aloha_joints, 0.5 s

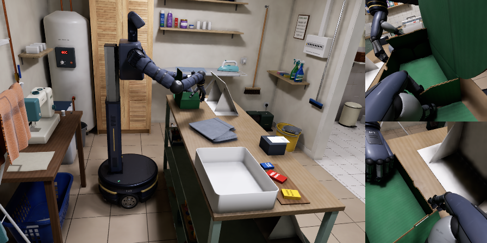R joints 57 24 -60 81 66 -80 21, 543 -68 91, -45 3 -89, 78 49 -38, 96, tips 15 -14 122, 22 106 124, 4 106 126, -12 107 122, -28 105 102. L joints 39 28 -41 65 97 -87 -63, 482 134 20, -39 -22 -90, -10 98 -20, 0, tips 19 -37 125, 21 -51 126, 5 -52 124, -11 -42 116, -28 -49 109. Torso joints 783. Base. Camera 2 -2078 769, 20 90 -40, 98 -19 7
[0.685, 0.487, -0.714, 1.130, 1.698, -1.517, -1.097, 0.00, 0.019, -0.037, 0.125, 0.021, -0.051, 0.126, 0.005, -0.052, 0.124, -0.011, -0.042, 0.116, -0.028, -0.049, 0.109, 0.996, 0.424, -1.044, 1.406, 1.157, -1.405, 0.370, 1.00, 0.015, -0.014, 0.122, 0.022, 0.106, 0.124, 0.004, 0.106, 0.126, -0.012, 0.107, 0.122, -0.028, 0.105, 0.102, 0.783, 0.000, 0.000, 0.000]

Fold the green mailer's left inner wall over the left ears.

[0.696, 0.451, -0.727, 1.007, 1.700, -1.539, -1.131, 0.01, 0.018, -0.061, 0.116, 0.019, -0.039, 0.120, 0.005, -0.050, 0.123, -0.013, -0.048, 0.121, -0.027, -0.049, 0.109, 0.963, 0.387, -1.082, 1.478, 1.028, -1.329, 0.460, 1.00, 0.019, -0.010, 0.124, 0.022, 0.105, 0.124, 0.004, 0.106, 0.126, -0.012, 0.106, 0.122, -0.028, 0.105, 0.102, 0.781, 0.000, 0.000, 0.000]
